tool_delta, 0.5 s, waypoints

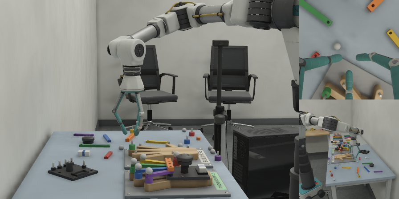R -61 389 1678, 0 100 -1, 100 0 7, 33, tips 0 -23 199, 20 11 200, -20 12 200. Base. Camera 458, 0 16 99, 100 0 0

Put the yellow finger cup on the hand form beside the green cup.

R713508500500501500500t500500500i500500500m500500500 B500500500
